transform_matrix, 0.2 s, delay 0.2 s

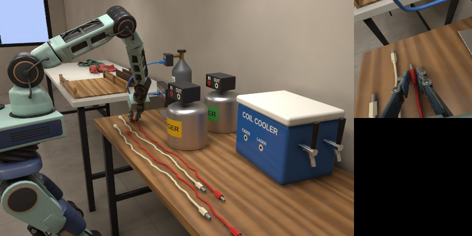R 564 249 24, 16 63 -76, 97 -24 1, 22. Base. Camera -205 -1123 542, 58 75 -32, 79 -61 -1
matrix: 0.175 0.972 0.158 0.564 0.738 -0.236 0.633 0.249 0.652 0.006 -0.758 0.024; gripper: 0.022
base: 0.000 0.000 0.000

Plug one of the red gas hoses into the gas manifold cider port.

matrix: 0.176 0.972 0.156 0.562 0.739 -0.235 0.631 0.247 0.650 0.005 -0.760 0.024; gripper: 0.032
